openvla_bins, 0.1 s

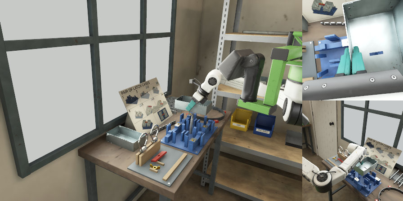R 221 43 1258, -48 70 54, 52 -27 81, 7. Base. Camera 630, 2 -94 -34

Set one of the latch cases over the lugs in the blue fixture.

135 134 137 128 129 128 0 128 128 128
